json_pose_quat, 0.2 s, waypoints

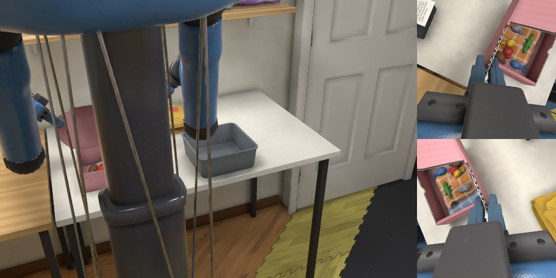R 526 -169 982, 25 64 -73, 94 -34 2, 10. L 535 142 978, 20 -63 -75, -96 -29 -1, 10. Base. Camera -826 118 1584, 82 -31 -48, -37 -93 -3
{"right": {"position": [0.526, -0.169, 0.982], "rotation": [0.202, -0.758, -0.538, -0.307], "gripper": 0.010}, "left": {"position": [0.535, 0.142, 0.978], "rotation": [0.208, 0.751, -0.558, 0.285], "gripper": 0.010}, "base": [0.000, 0.000, 0.000]}

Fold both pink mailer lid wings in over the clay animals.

{"right": {"position": [0.519, -0.165, 0.981], "rotation": [0.172, -0.801, -0.484, -0.308]}, "left": {"position": [0.528, 0.139, 0.978], "rotation": [0.178, 0.794, -0.504, 0.291]}}
